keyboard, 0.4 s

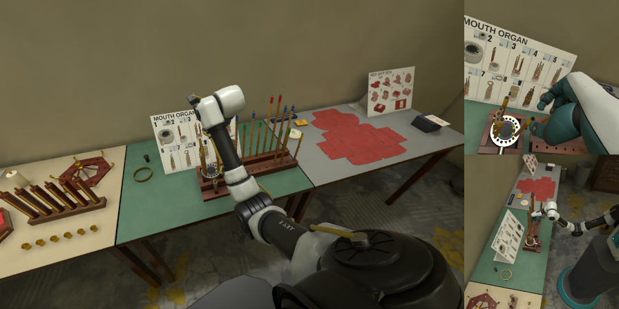R -68 437 575, -23 97 2, -2 -2 100, 10, tips 15 29 124, 16 64 125, 6 43 74, -10 40 66, -21 40 59. Base. Head -32 44. Camera 762, 0 70 72, 100 0 0

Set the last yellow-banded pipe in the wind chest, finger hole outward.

> d110 r10 w32 k1 e5 l4 little 0 -1 1
